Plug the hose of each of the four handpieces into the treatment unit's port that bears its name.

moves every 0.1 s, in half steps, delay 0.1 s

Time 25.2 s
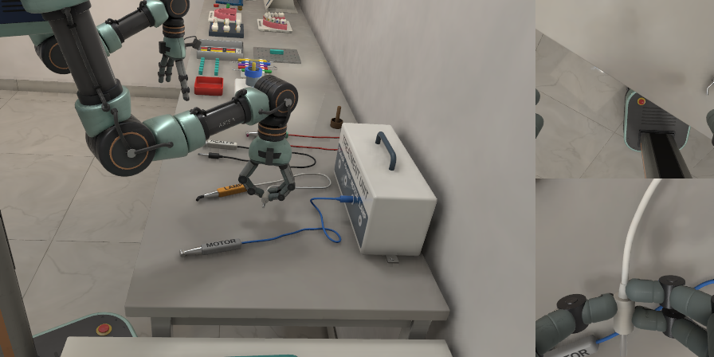C532 R509648469500600493600500500007t500486629i512509630m488512631e442598429 L440632580500600500556500417126t500575645i512426647m488426647e377597538

R526494478500436500500
R526496478499436499500
R527496477499436499500
R526494478500436500500
R526494478500438500500
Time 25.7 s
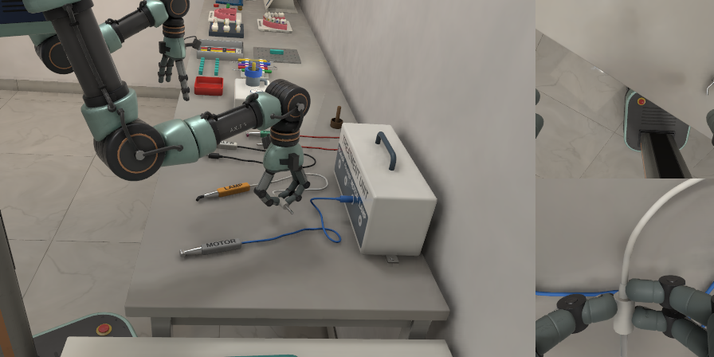C532 R517648463505600494582500557007t500486629i512509630m488512631e448596423 L440632580500600500556500417126t500575645i512426647m488426647e377597538

R526496478500438500500
R526496478500438500500
R527496477499438499500
R532498478500436497500
R534502481500440500500
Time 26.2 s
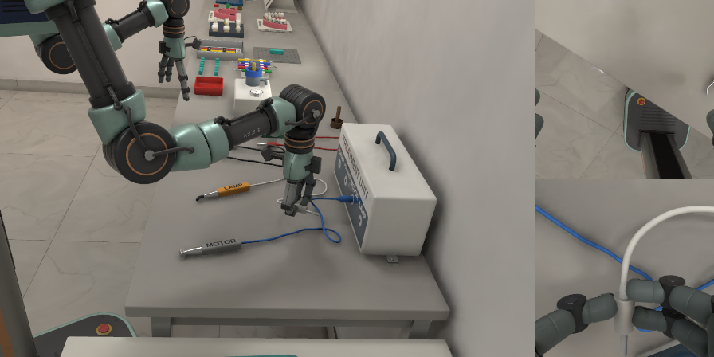C532 R525647457507600497536500593007t500486629i512509630m488512631e453594416 L440632580500600500556500417126t500575645i512426647m488426647e377597538

R543508487500446500500
R547516494500456500500
R541518500500468500500
R530512502501480499500
R513504502
